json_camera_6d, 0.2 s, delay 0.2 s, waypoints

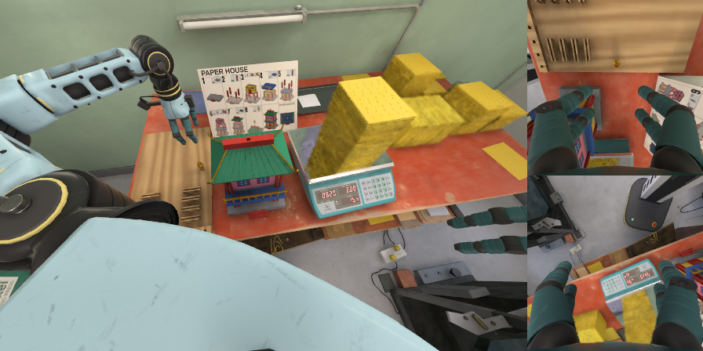R 361 100 254, 0 50 87, -98 -19 11, 112, tips 19 -66 131, 19 66 131, -19 66 131, -19 -66 131. L -241 -144 571, 0 51 86, -16 -85 50, 60, tips 18 38 131, 19 -38 131, -19 -38 131, -19 37 131. Base. Head 25 60. Camera 1466, 0 -50 -87
{"right": {"position": [0.361, 0.100, 0.254], "rotation": [-0.221, 0.845, -0.488, -0.975, -0.192, 0.110], "gripper": 0.112, "thumb": [0.019, -0.066, 0.131], "index": [0.019, 0.066, 0.131], "middle": [-0.019, 0.066, 0.131], "ring": [-0.019, -0.066, 0.131]}, "left": {"position": [-0.241, -0.144, 0.571], "rotation": [-0.987, 0.137, -0.079, -0.158, -0.852, 0.500], "gripper": 0.060, "thumb": [0.018, 0.038, 0.131], "index": [0.019, -0.038, 0.131], "middle": [-0.019, -0.038, 0.131], "ring": [-0.019, 0.037, 0.131]}, "base": [0.000, 0.000, 0.000], "head": [0.439, 1.047]}

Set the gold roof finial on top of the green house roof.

{"right": {"position": [0.362, 0.101, 0.254], "rotation": [-0.221, 0.844, -0.488, -0.975, -0.192, 0.110], "gripper": 0.112, "thumb": [0.019, -0.066, 0.131], "index": [0.019, 0.066, 0.131], "middle": [-0.019, 0.066, 0.131], "ring": [-0.019, -0.066, 0.131]}, "left": {"position": [-0.251, -0.089, 0.666], "rotation": [-0.987, 0.139, -0.077, -0.159, -0.872, 0.462], "gripper": 0.060, "thumb": [0.019, 0.038, 0.131], "index": [0.019, -0.038, 0.131], "middle": [-0.019, -0.038, 0.131], "ring": [-0.019, 0.038, 0.131]}, "base": [0.000, 0.000, 0.000], "head": [0.436, 1.046]}
